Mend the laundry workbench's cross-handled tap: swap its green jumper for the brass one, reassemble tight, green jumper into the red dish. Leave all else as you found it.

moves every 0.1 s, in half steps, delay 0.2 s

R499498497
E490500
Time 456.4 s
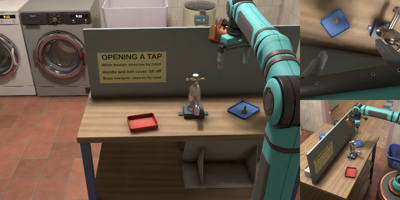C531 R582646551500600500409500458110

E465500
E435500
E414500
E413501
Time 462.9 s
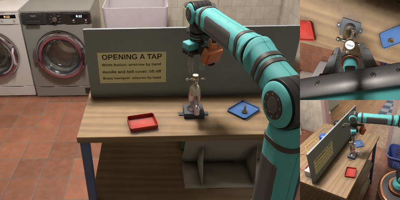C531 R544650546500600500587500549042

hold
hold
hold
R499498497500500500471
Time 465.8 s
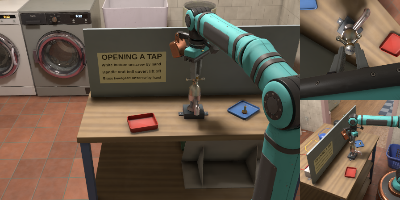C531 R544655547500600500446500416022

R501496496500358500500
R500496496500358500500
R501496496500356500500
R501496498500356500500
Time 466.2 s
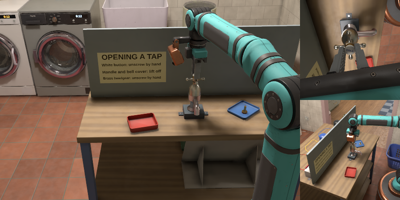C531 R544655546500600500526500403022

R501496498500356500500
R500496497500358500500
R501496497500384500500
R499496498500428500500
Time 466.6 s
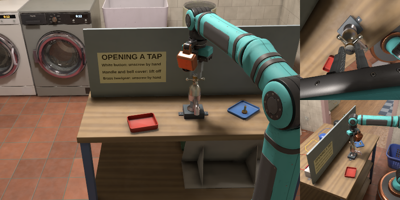C531 R544655546500600500589500455022

hold
R500496498500490500500
hold
hold
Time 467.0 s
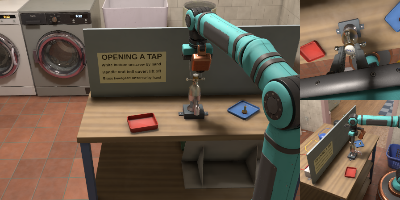C531 R544655546500600500600500504022

R500496498500546500520
R500496498500592500500
R500498498500628500500
R500500498500638500500
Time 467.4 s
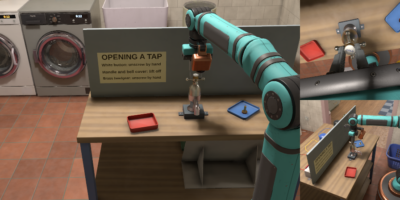C531 R544655546500600500600500505023

R501498497500642500500
R501498497500642500500
R501498499500642500500
R501498498500642500500
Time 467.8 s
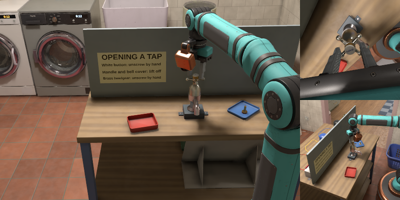C531 R544655546500600500572500431042

R501498498500642500500
R500498498500642500500
R500498498502642500500
R500498498502642500500
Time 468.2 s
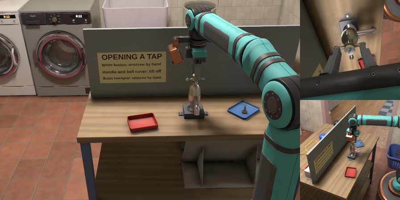C531 R544655546500600499497499400042

R501498497502642499500
R500498497500642500500
R500498497500642500500
R501498498500642500500
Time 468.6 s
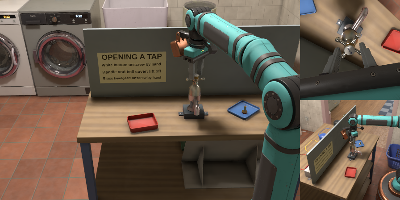C531 R544655546500600500424500435042

R501498498500642500500
R500498498500640500500
R500498498500640500500
R499498498500642500500
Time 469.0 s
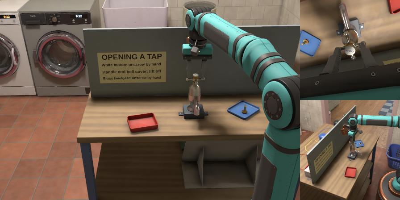C531 R544655546500600500400500502042

R501498497500642500500
R500498497500642500500
R501498498498642499500
R501498498498642499500
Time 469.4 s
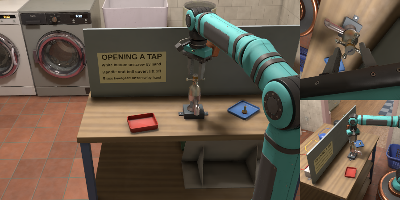C531 R544655546499600500442500582042

R500498498500642500500
R500498498500642500500
R500496498500642500500
R499498498500634500500
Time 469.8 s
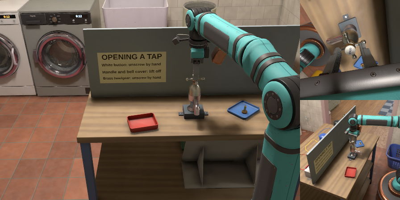C531 R544655546500600500522500598042

R502498499500596500500
R501498499500544500471
R501498498500472500500
R499498497500414500500
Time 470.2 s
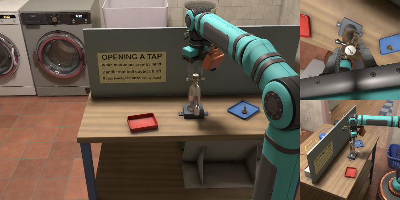C531 R544655546500600500583500556042

R499498497500376500500
R500496497500362500500
R500496497500358500500
R501496497500358500500
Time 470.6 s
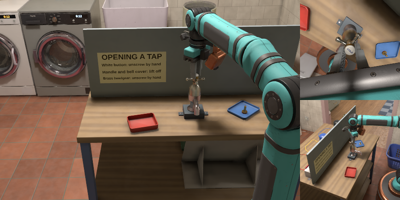C531 R544655546500600500568500573022

R500496498500358500500
R500496498500358500500
R500496498500358500500
R499496497500358500500
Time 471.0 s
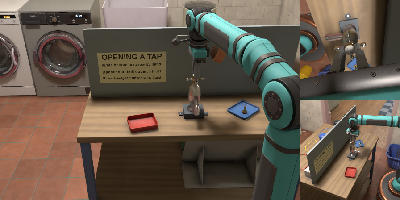C531 R544655546500600500492500600022

R499494497500358500500
R500494497500358500500
R501494497500358500500
R501494496500358500500
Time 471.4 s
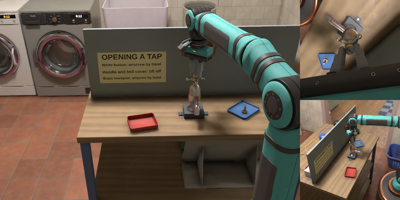C531 R544655547500600500421500561022

R499494496500358500500
R500494496500358500500
R501494498500358500500
R499494497500358500500
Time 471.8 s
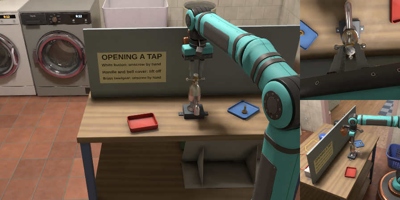C531 R544655547500600500404500473022

R500492497500358500500
R500492497500358500500
R501492497500358500500
R501492498500358500500
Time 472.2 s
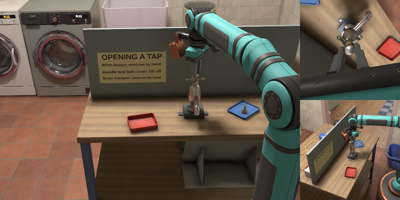C531 R544655546500600500455500410022

R500492498500358500500
R500492498500358500500
R501492498500358500500
R499492497500358500500
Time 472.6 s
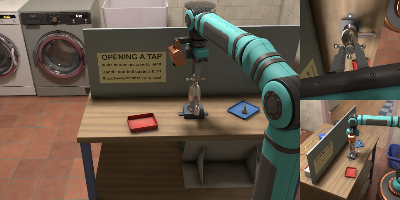C531 R544655546500600500526500404022

R500490497500358500500
R501490497500366500500
R499490498501404502500
R500490498500448500500
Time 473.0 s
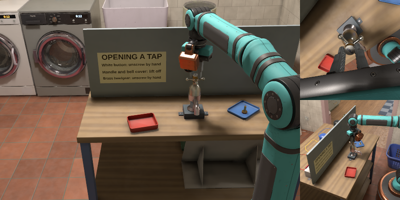C531 R544655546500600500593500464022

hold
hold
hold
hold
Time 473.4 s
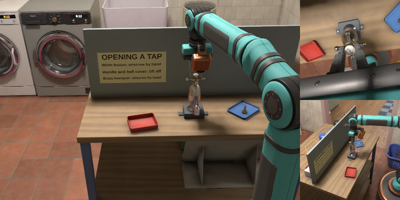C531 R544655546500600500600500505022

R500498498
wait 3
R500494498500546502520
R500492498500592502500
R500492498500628502500
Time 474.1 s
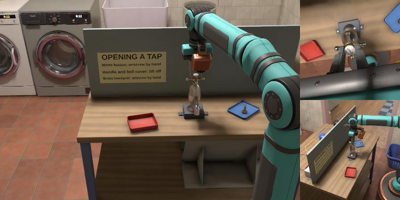C531 R544655546501600500600499505022

R500496498500638500500
R501498497500642500500
R501498497500642500500
R500498497500642500500
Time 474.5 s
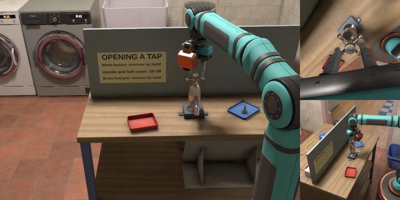C531 R544654546500600500585500447042

R499498497500642500500
R501500498502642501500
R500500498502642500500
R502498498502642500500
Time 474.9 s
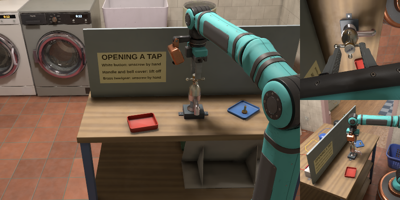C531 R544654546500600499508499400042

R500498498500642500500
R501498497500642500500
R500498497500642500500
R500498497500642500500
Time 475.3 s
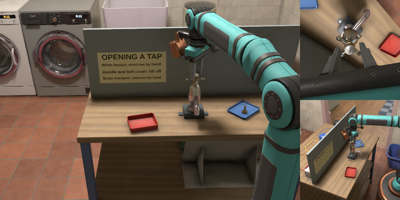C531 R544654546500600500439500421042

R501498498500642500500
R501500498500642500500
R500500498500642498500
R500498498500642498500
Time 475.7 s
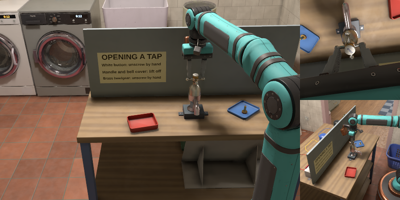C531 R544654546500600500400500492042

R499498498502640499500
R501498497502640499500
R500498497500642500500
R501498498500642500500
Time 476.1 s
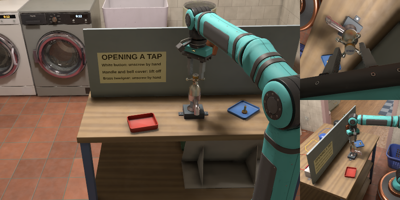C531 R544654546500600500434500575042

R500498500500642500500
R500498498500642500500
R500498498500642500500
R500500498500642500500
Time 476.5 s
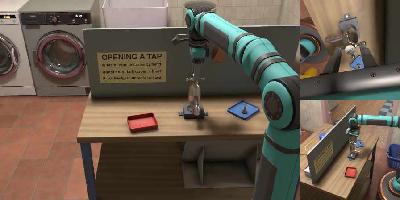C531 R544654546500600500501500600042

R501500497500634500500
R500498497500596500500
R501498499500544500471
R501496498500472500500
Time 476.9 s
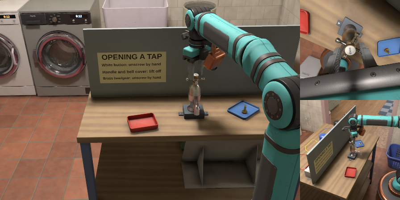C531 R544655546500600500580500561042

R501498498500414500500
R499496497500376500500
R500496497500362500500
R500496497500358500500
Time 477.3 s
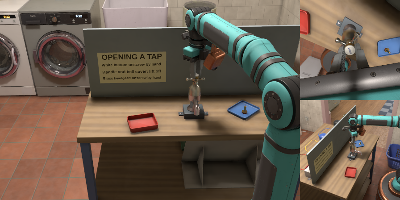C531 R544655546500600500568500573023

R499496498500358500500
R500496498500358500500
R500496498500358500500
R498496498500358500500
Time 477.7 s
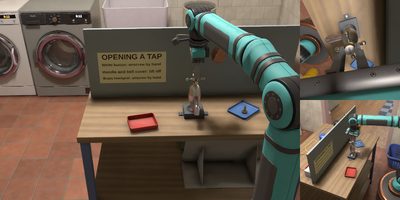C531 R544654547500600500492500600023

R499496497500358500500
R499494497500358500500
R500494497500358500500
R501494497500358500500
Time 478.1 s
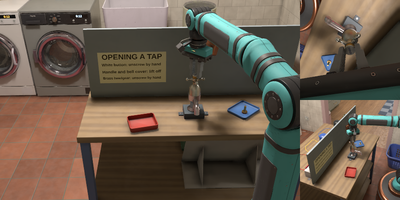C531 R544654547500600500421500561023

R501494496500358500500
R499494496500358500500
R500494496500358500500
R501494496500358500500
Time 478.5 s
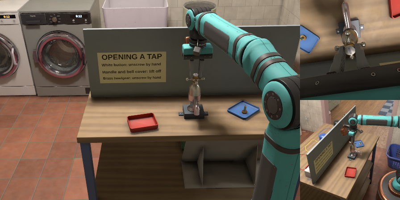C531 R544654547500600500402500483023

R499494497500358500500
R500492497500358500500
R500492497500358500500
R501492497500358500500
